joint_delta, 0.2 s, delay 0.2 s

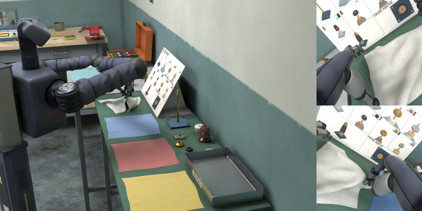R joints 102 17 -101 101 63 -96 121, 554 -33 93, 8 7 -99, 81 -58 3, 0, tips 11 51 116, 20 38 121, 4 62 124, -12 47 122, -28 49 110. L joints 77 37 -75 86 74 -56 14, 641 105 52, 0 -9 -100, -81 58 -5, 96, tips 15 34 109, 21 -128 109, 4 -128 110, -13 -128 107, -30 -122 87. Torso joints 617. Base. Camera -839 -1511 843, 69 62 -37, 66 -75 -2

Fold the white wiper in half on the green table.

Rt508519489i498487492m500493497r500500500l500500500 L500493495500496491508500t500487510i500522515m500521515r500521514l502519516 B500500500
